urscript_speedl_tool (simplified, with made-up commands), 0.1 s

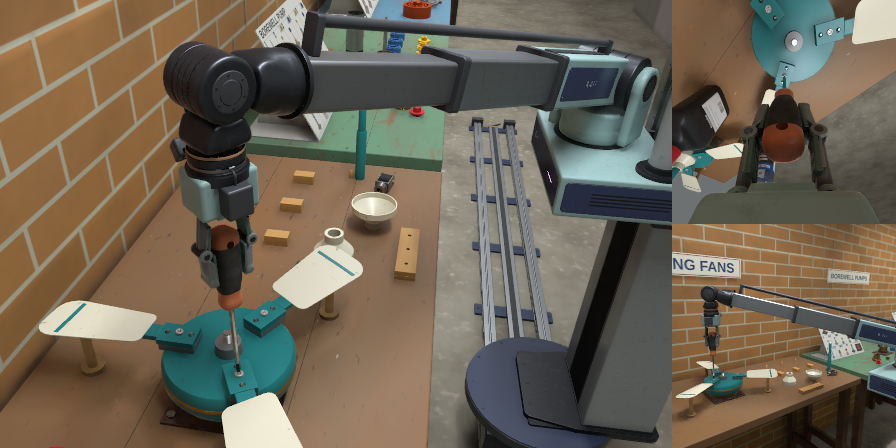R -122 444 592, 0 100 0, 78 0 63, 34. Base. Camera 1601, 1 54 84, 100 -2 0

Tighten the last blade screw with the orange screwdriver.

speedl(in_tool([0.004, -0.008, 0.030, 0.04, 0.01, -0.85]), a=5)
rq_move(188)
set_base([0.000, 0.000, 0.00])
